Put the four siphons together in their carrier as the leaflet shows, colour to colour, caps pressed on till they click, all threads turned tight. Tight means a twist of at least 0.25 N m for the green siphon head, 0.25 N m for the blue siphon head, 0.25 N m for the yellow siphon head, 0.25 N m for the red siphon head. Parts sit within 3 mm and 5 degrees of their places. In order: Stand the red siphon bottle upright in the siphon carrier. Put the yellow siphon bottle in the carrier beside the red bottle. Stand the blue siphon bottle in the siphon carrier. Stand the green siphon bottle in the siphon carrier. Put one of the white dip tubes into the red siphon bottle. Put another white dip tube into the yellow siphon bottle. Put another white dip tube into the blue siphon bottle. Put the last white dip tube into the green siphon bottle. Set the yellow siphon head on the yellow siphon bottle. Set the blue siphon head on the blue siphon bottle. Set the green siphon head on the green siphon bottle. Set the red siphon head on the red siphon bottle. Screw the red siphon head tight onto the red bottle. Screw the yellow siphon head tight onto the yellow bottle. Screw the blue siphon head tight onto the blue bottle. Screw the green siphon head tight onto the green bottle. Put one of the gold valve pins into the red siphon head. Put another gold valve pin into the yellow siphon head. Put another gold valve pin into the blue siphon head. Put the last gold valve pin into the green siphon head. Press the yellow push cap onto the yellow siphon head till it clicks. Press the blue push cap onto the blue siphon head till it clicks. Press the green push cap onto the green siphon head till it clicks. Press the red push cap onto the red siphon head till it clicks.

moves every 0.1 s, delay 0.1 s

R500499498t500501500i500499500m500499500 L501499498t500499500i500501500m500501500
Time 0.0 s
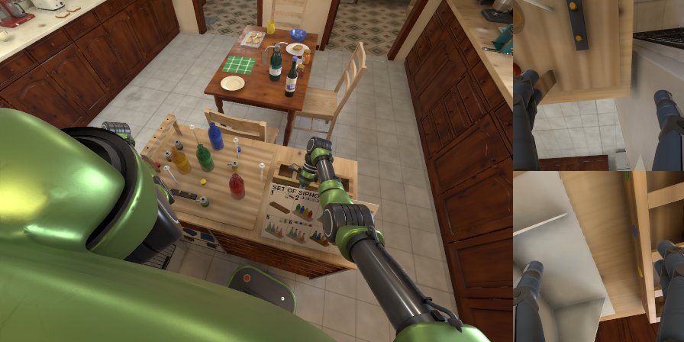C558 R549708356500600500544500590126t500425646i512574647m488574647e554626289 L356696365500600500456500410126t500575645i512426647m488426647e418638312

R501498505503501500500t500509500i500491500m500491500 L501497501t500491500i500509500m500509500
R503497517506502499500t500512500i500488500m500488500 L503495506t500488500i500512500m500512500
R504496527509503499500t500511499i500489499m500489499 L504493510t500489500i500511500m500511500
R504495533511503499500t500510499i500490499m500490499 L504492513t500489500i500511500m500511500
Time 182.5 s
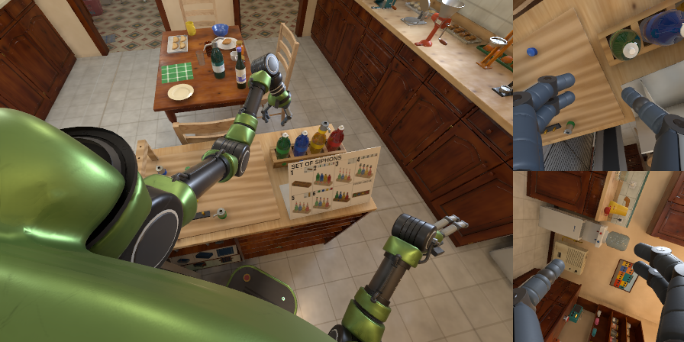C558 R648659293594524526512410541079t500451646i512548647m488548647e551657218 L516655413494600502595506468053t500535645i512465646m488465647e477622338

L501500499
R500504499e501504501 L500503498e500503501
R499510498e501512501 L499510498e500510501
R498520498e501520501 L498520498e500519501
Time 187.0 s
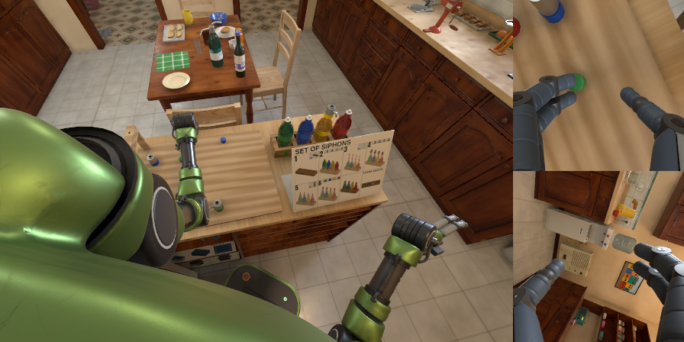C558 R648660293594524526512410541079t500451646i512548647m488548647e551657219 L406689405454589500526514596050t500534646i512467646m488467646e445650304

L445511474509479505500
L450512476508481505500
L459514479507484504500
L469515483506488503500
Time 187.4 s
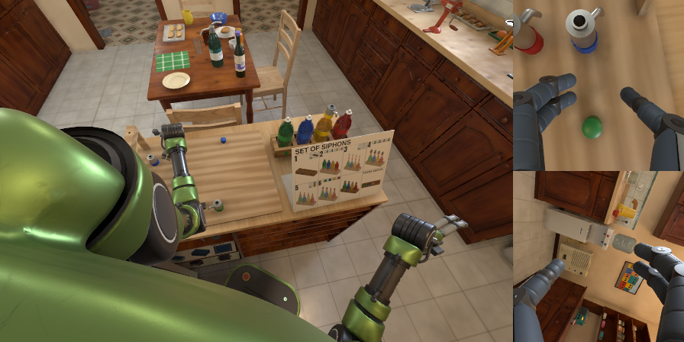C558 R648660293594524526512410541079t500451646i512548647m488548647e551657219 L388693397450587497502505600050t500534646i512467646m488467646e442652299

L482511489
L491506494
hold
hold
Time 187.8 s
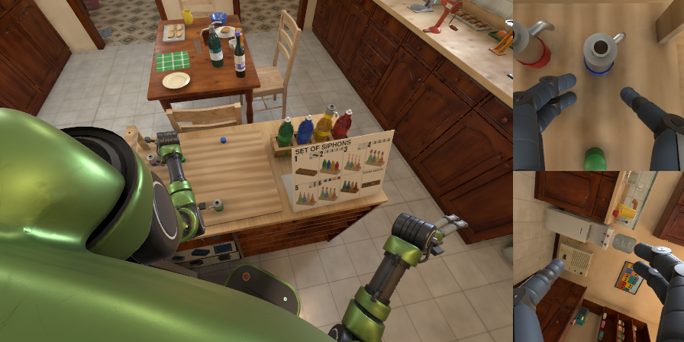C558 R648660293594524525512410541079t500451646i512548647m488548647e551657219 L380697393448586496492500600050t500534646i512467646m488467646e442652297

hold
L498499497500505501500
L494500495500509501500
L487503494500513500500
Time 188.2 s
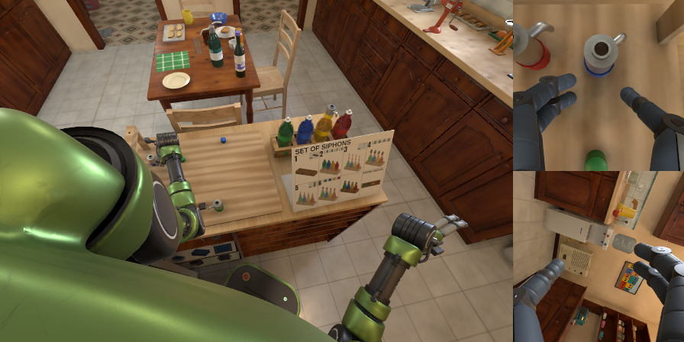C558 R648660293594524525512410541079t500451646i512548647m488548647e551657219 L379697392448585497494500600050t500534646i512467646m488467646e441652297

L481505494500513500500
L478506496500510500500
L478506498
L482505500
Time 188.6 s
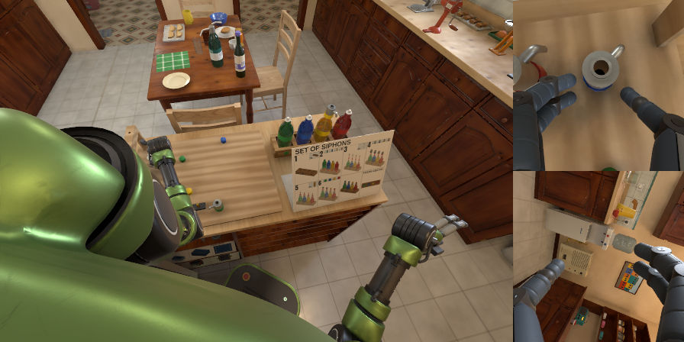C558 R648660293594524526512410541079t500451646i512548647m488548647e551657219 L373699391448585503507500600050t500534646i512467646m488467646e440653294

L486503500
L492502500
L496500499
hold
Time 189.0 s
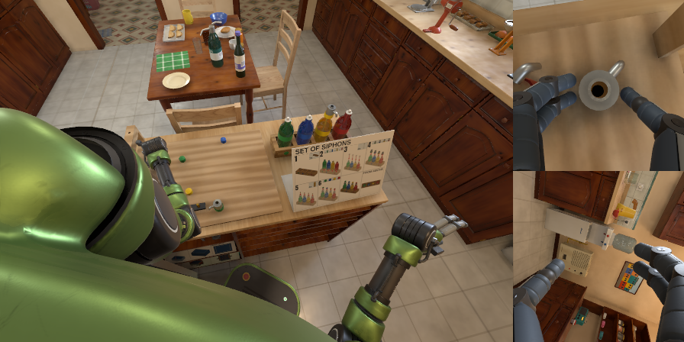C558 R648660293594524525512410541079t500451646i512548647m488548647e551657219 L369701391448585504508500600050t500534646i512467646m488467646e438652296

hold
hold
L500499499t500495500i500504500m500505500
hold
Lt500495500i500504500m500505500
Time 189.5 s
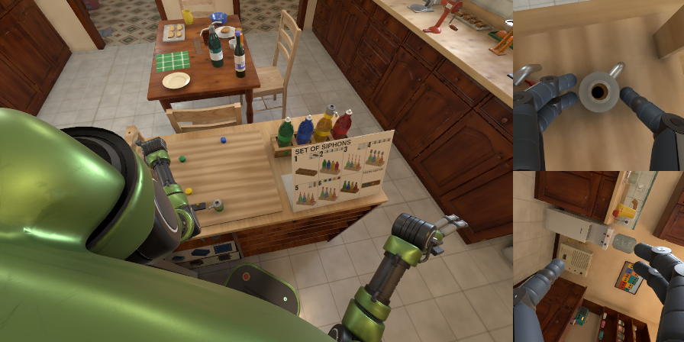C558 R648660293594524525512410541079t500451646i512548647m488548647e551657219 L369701391448585504508500600046t500532646i512468646m488469646e438652296

Lt500494499i500504500m500505500
Lt500494499i500504500m500505500
Lt500495500i500504500m500505500
Lt500501500i500504500m500499500
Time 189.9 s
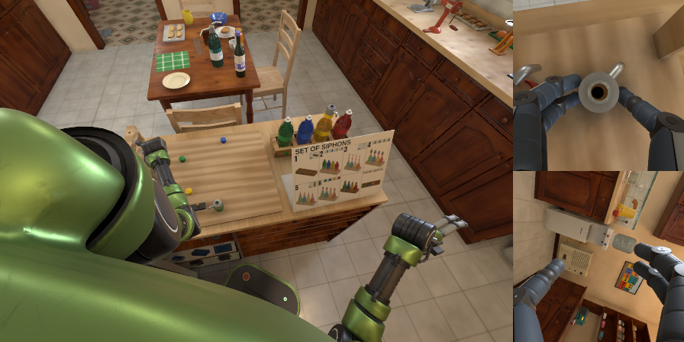C558 R648660293594524525512410541079t500451646i512548647m488548647e551657219 L369701392448585504508500600036t500527645i512473646m488473647e438652296

Li500504501
Li500504501
Li500505500m500501500
Li500506500
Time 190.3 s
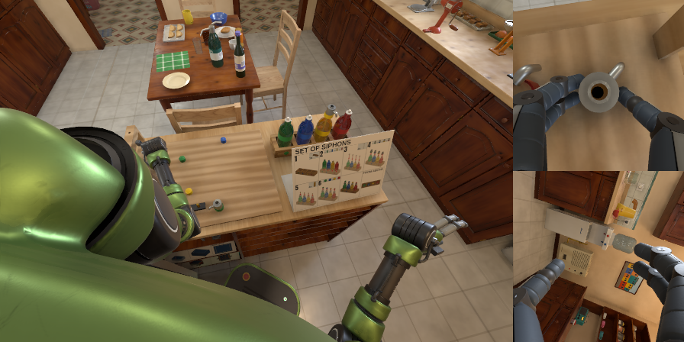C558 R648660293594524525512410541079t500451646i512548647m488548647e551657219 L369701392448585504508500600036t500528645i512477647m488472647e438652296

Lt500498499i500503499m500502499
Lt500492498i500505498m500506498
Li500505498
L502497499t500492498i500506498m500505499
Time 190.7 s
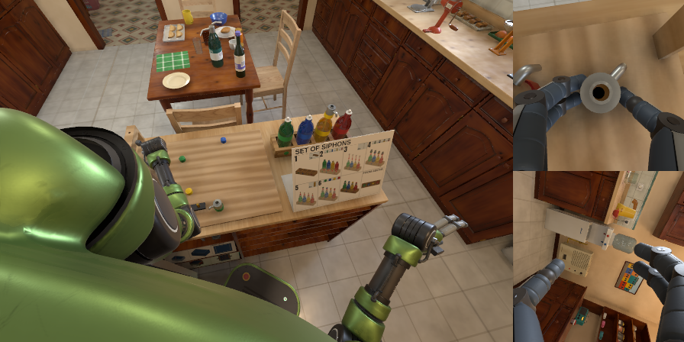C558 R648660293594524525512410541079t500451646i512548647m488548647e551657219 L369701392448585504508500600032t500526645i512479647m488474646e438652296

L505494499t500492498i500507498m500506499
L512493498t500491497i500508497m500508498
L519493497t500491498
L526495494500504500500t500490498i500508498
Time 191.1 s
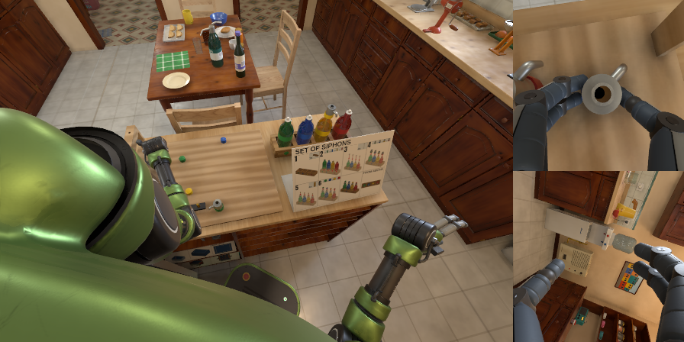C558 R648660293594524525512410541079t500451646i512548647m488548647e551657219 L371699391448585504508500600030t500525644i512480646m488475646e439652295

L531495491500510500500m500509498
L530496488500516500500t500488497i500510497m500510498
L525497486500520500500t500486495i500511496m500511497
L519498485500522500500i500512496m500512497
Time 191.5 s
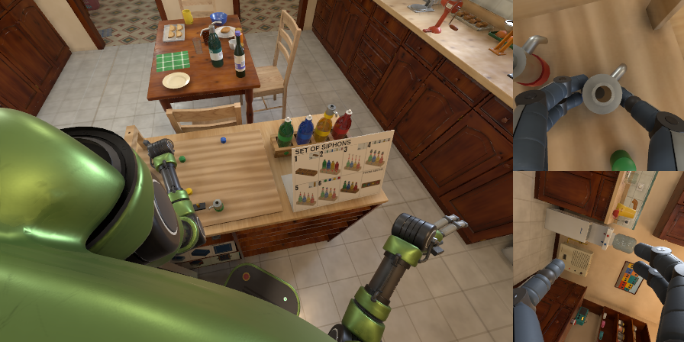C558 R648660293594524525512410541079t500451646i512548647m488548647e551657219 L380698389449585510519500598030t500525645i512481646m488475646e442654290

L515498486501523500500
L512499486500523500500
L510499486500523500500
L510499486500523500500
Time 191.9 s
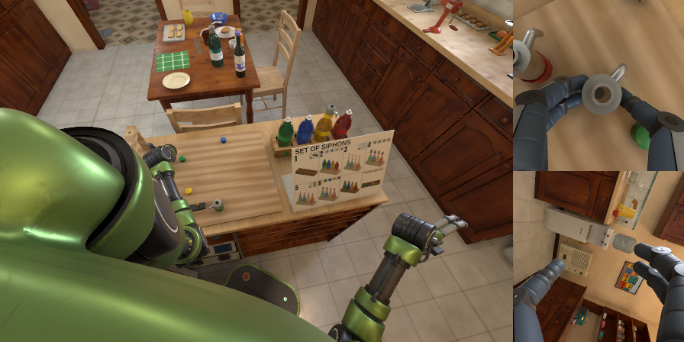C558 R648660293594524525512410541079t500451646i512548647m488548647e551657219 L385698385452585522543500590029t500524644i512481646m488475646e446656282

L510499486501524500500
L510500484500524499500
L511500483500524499500
L512500483500522500500
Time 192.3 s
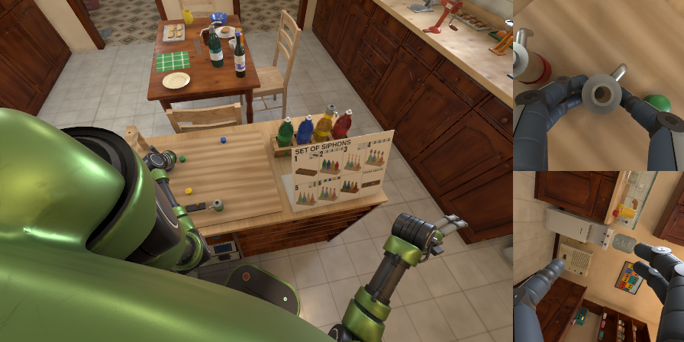C558 R648660293594524525512410541079t500451646i512548647m488548647e551657219 L388698381460585534565500576029t500524644i512481646m488475646e447657277

L512502483501519500500
L512502484501516500500
L512502484500512500500
L511503485500508500500
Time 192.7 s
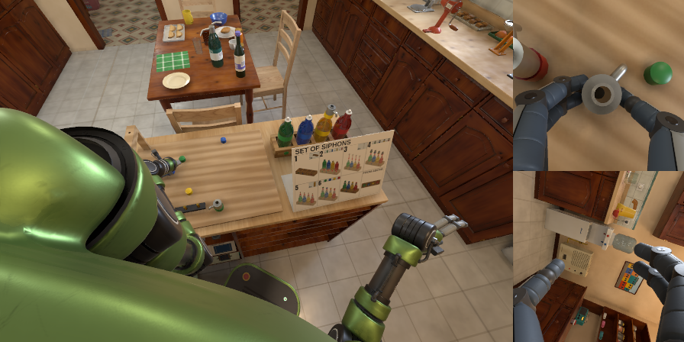C558 R648660293594524525512410541079t500451646i512548647m488548647e551657219 L393699376468585542580500560029t500524644i512481646m488475646e449657274

L509503487500505500500
L506502490
L504501494
hold
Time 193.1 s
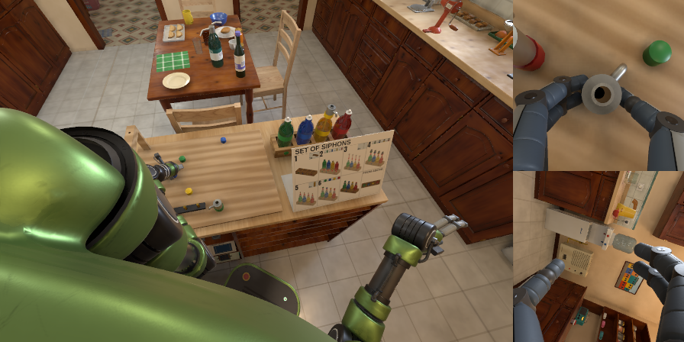C558 R648660293594524525512410541079t500451646i512548647m488548647e551657219 L395700372471585544583500556029t500524644i512481646m488475646e451657271

hold
hold
Lt500490497i500509497m500509497
Lt500497499i500503499m500503499
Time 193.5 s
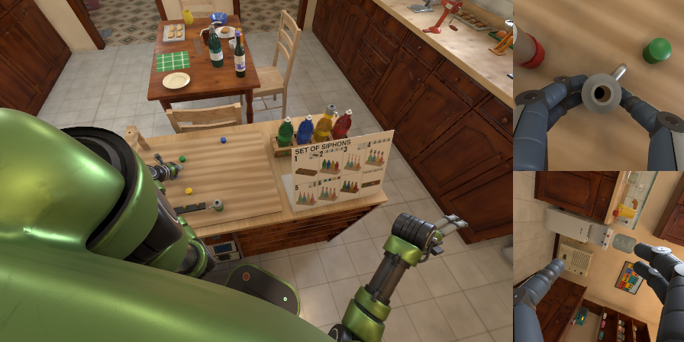C558 R648660293594524525512410541079t500451646i512548647m488548647e551657219 L396700372471585544583500555029t500524644i512481646m488475646e451657271

Lt500501500i500499500m500499500
Lt500502500i500498500m500498500
Lt500503500i500497500m500497500
Lt500504500i500496500m500496500
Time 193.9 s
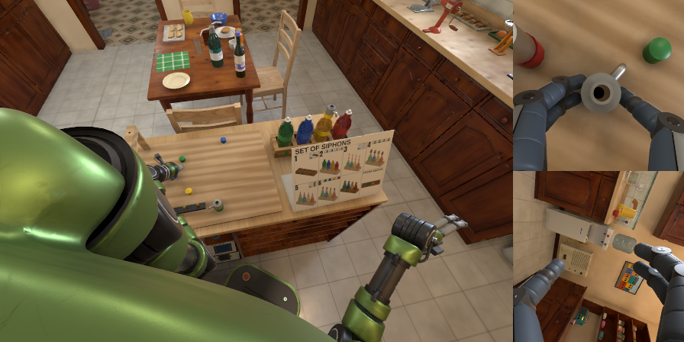C558 R648660294594524525512410541079t500451646i512548647m488548647e551657219 L396700372471585544583500556034t500527644i512478647m488473646e451657271

Lt500510501i500486500m500491501
Lt500508501i500488500m500494500
Lt500505501m500496500
Li500497500
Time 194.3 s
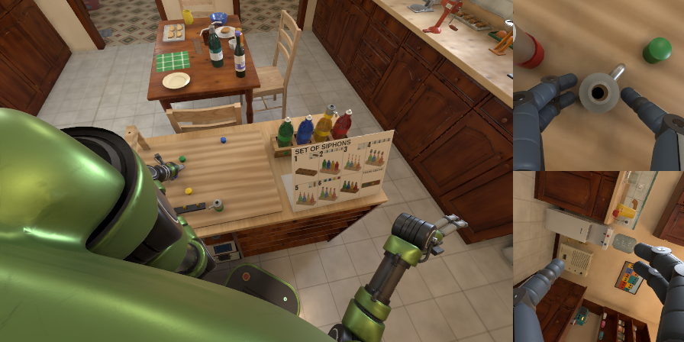C558 R648660293594524525512410541079t500451646i512548647m488548647e551657219 L396701372471585544583500555052t500535645i512467647m488466646e451657271

L500499499499500500500
L500500500497498498500
L500500500494496496500
L499500501490493494500
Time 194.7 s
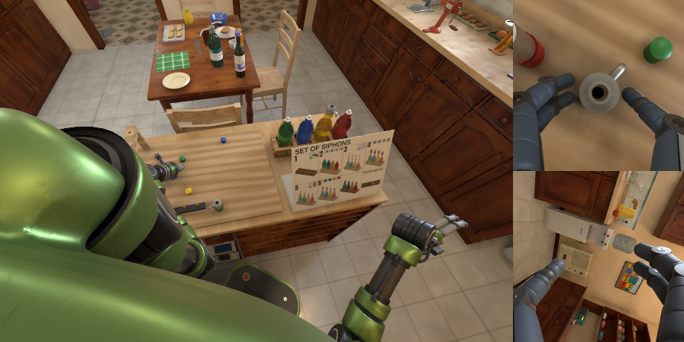C558 R648660293594524525512410541079t500451646i512548647m488548647e551657219 L396701372471586542583500556054t500536646i512465647m488465646e451657271

L499500501486491492500
L499500502484489490500
L499501502483488489500
L498501502483487488500
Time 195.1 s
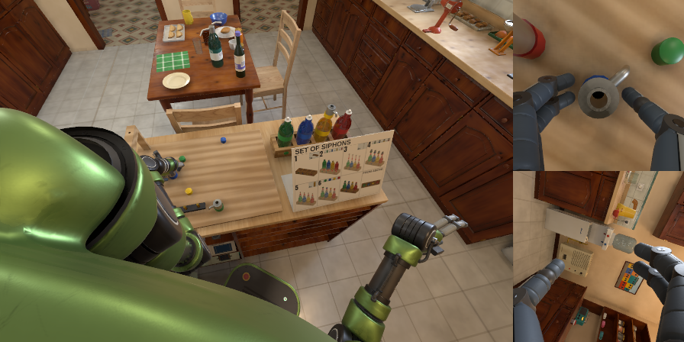C558 R648660293594524526512410541079t500451646i512548647m488548647e551657219 L396701373476594526577502564054t500536646i512465647m488465646e447657276

L498501502483487487500
L498500502484487487500
L499500502486489488500
L499500501489491490500
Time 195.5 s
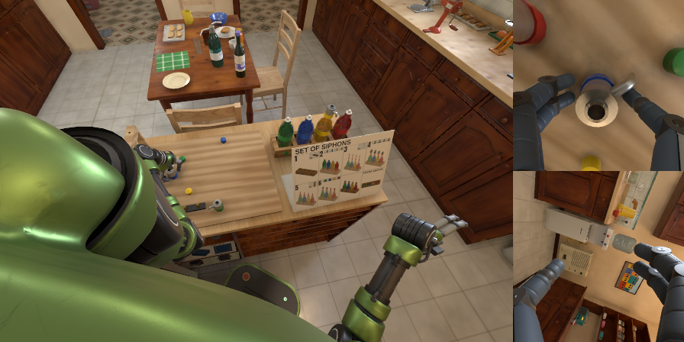C558 R648660293594524526512410541079t500451646i512548647m488548647e551657219 L395702373488599505567504574054t500536646i512465647m488465646e441655286

L499500500492493493500
L499500499495495495500
hold
hold
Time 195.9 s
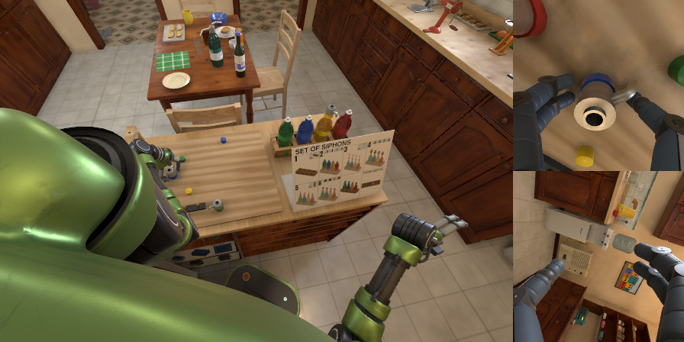C558 R648660293594524525512410541079t500451646i512548647m488548647e551657219 L395703373496600495562506578054t500536646i512465647m488465646e437653291

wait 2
Lt500495500i500505500m500505500
hold
Lt500495500i500505500m500505500
Lt500495500i500505500m500505500
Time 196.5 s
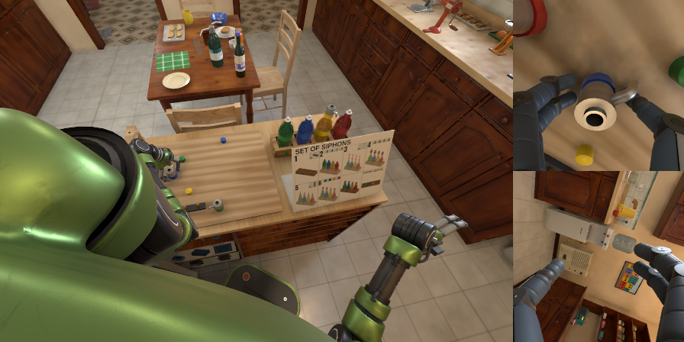C558 R648660293594524525512410541079t500451646i512548647m488548647e551657219 L395703373497600495561506579047t500533646i512468647m488468646e436653292

Lt500495500i500505500m500505500
Lt500495500i500505500m500505500
Lt500499500i500505500m500505500
Li500505500m500499500
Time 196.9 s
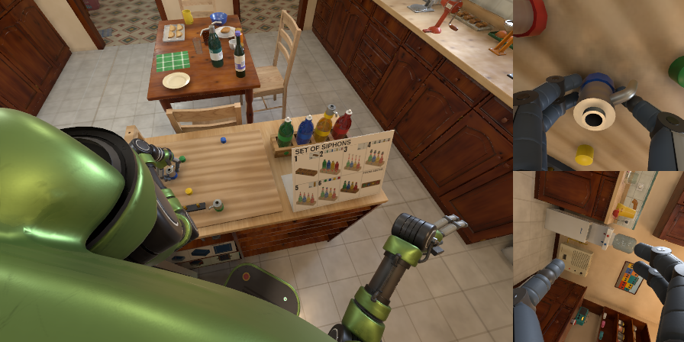C558 R648660293594524525512410541079t500451646i512548647m488548647e551657219 L395703373497600495561506579037t500528646i512474647m488473647e436653292

Lt500494498i500503499m500503499
Lt500485495i500508497m500509497
Lt500482495i500510497m500512497
Lt500484495i500511497
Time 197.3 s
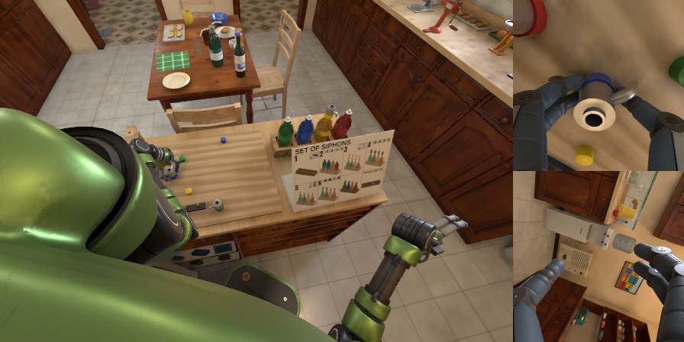C558 R648660293594524525512410541079t500451646i512548647m488548647e551657219 L395703373497600495561506579034t500526645i512475647m488474646e436653292

L501498499500503500500m500512497
L501496499501509500500t500486496
L500495499501515500500
L500496499500520500500
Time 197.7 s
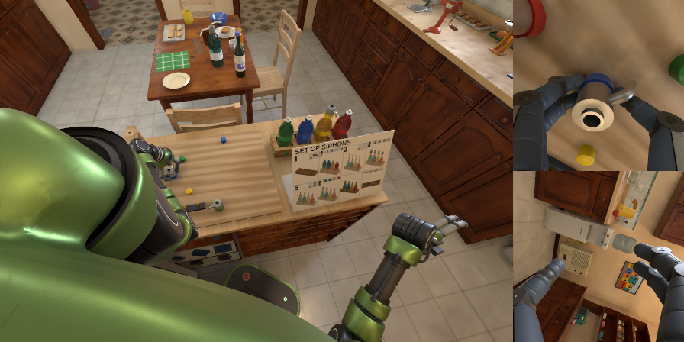C558 R648660293594524525512410541079t500451646i512548647m488548647e551657219 L395702373496600495564506577033t500525645i512475646m488474646e436653292

L500497499500522500500
L501498499500523500500
L501499499500522500500
L500501499500518500500
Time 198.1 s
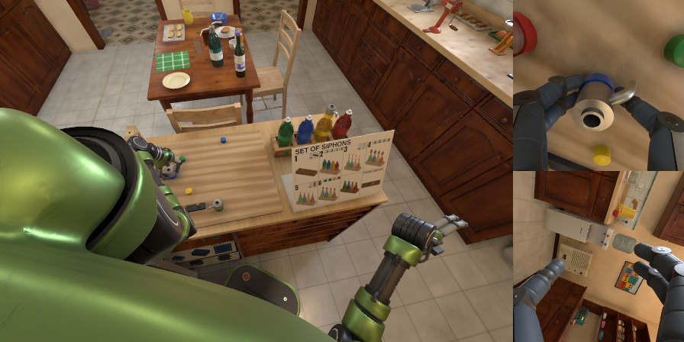C558 R648660293594524525512410541079t500451646i512548647m488548647e551657219 L395702373495600496580506560033t500525645i512475646m488474646e434652294

L501501498500513500500
L501501498
hold
L500499499
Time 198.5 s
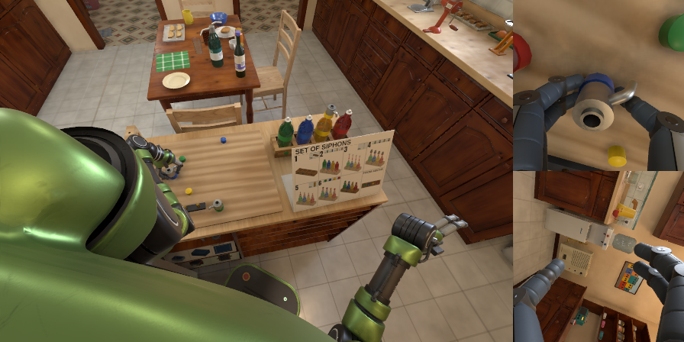C558 R648660293594524525512410541079t500451646i512548647m488548647e551657219 L395702373495600497589506546033t500525645i512475646m488474646e433651296

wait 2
Lt500493498i500506498m500506498
Lt500501500i500501500m500501500
Lt500501500i500499500m500499500
Lt500502500i500497500m500497500
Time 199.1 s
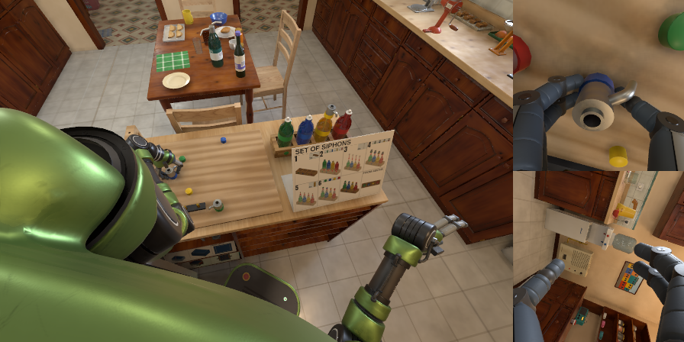C558 R648660293594524525512410541079t500451646i512548647m488548647e551657219 L395703373495600497589506545035t500526645i512475646m488473646e433651296

Lt500503500i500496500m500496500
Lt500508500i500491500m500492500
Lm500494500
hold
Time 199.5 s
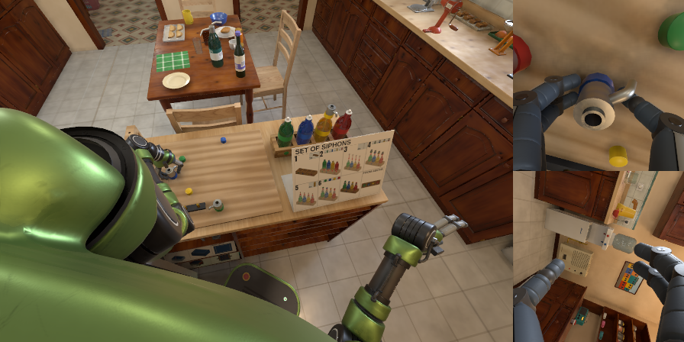C558 R648660293594524525512410541079t500451646i512548647m488548647e551657219 L395702373495600497589506545044t500531645i512470647m488469647e433651296

hold
hold
L500493499
L500483499
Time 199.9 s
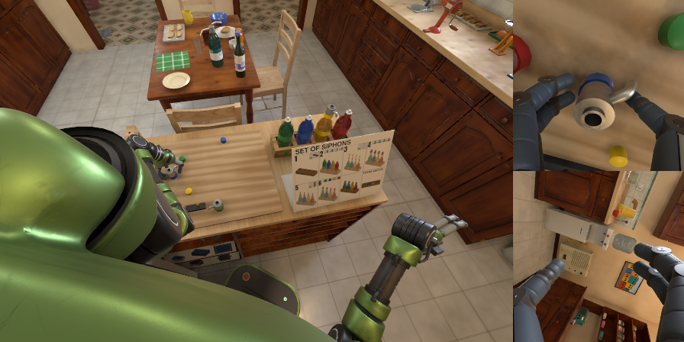C558 R648660293594524525512410541079t500451646i512548647m488548647e551657219 L395702373495600497589506545053t500535645i512465647m488465646e433651296

L500471499
L500461499
L501456498500499500500
L501454498500496500500
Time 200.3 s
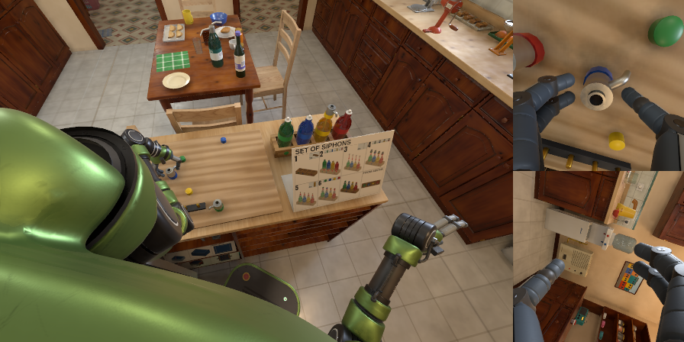C558 R648660293594524525512410541079t500451646i512548647m488548647e551657219 L395693373495600497589506545053t500535645i512465647m488465646e432651297

L501460498500490500500
L500471499500483500500
L500482499500478500500
L500490499500476500500
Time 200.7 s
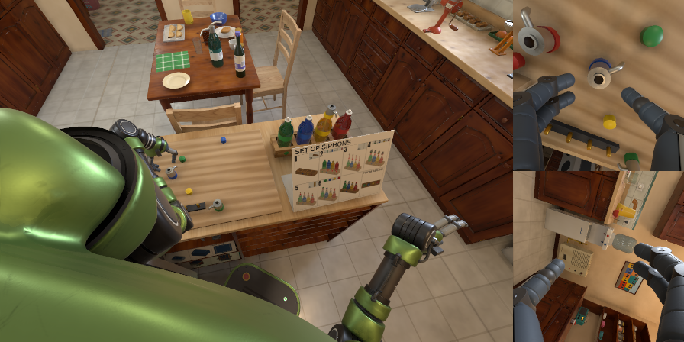C558 R648660293594524525512410541079t500451646i512548647m488548647e551657219 L395682373495600497583506556053t500535645i512465647m488465646e432650298

L500494499500475500500
L500497499500474500500
L500497499500474500500
L500497499501474500500
